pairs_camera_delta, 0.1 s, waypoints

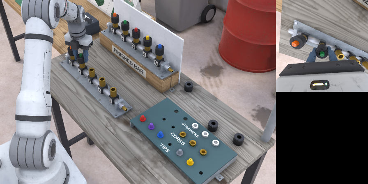R -252 -151 1512, 1 72 69, 93 25 -27, 37. Base. Camera 1048, -1 -72 -70

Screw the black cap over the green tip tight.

position x=+0 y=+0 z=-1 rotation rx=+0.2 ry=+26.7 rz=+26.0 grip=-9 | base forward=+1 left=+0 turn_left=+0.0
